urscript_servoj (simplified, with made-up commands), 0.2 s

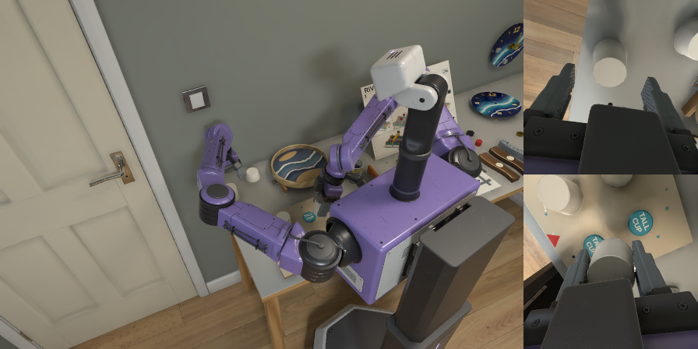R joints 119 21 78 131 -64 -70 66, 296 51 950, 14 26 -96, 89 -46 0, 51. L joints 100 31 73 66 -46 -101 59, 626 218 911, 0 0 -100, -7 -100 0, 84. Torso joints 697. Base. Camera -301 558 1842, 65 -34 -69, -54 -84 -10
right: servoj([2.0817, 0.3622, 1.3537, 2.2892, -1.1091, -1.2193, 1.1546])
right: rq_move(116)
left: servoj([1.7537, 0.5434, 1.2752, 1.1476, -0.8049, -1.7544, 1.0378])
left: rq_move(26)
set_torso([0.697])
set_base([0.000, 0.000, 0.0000])

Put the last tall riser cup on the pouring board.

right: servoj([2.0367, 0.2432, 1.3368, 2.2955, -1.2220, -1.1568, 1.1931])
right: rq_move(121)
left: servoj([1.7546, 0.5440, 1.2758, 1.1493, -0.8076, -1.7520, 1.0378])
set_torso([0.696])
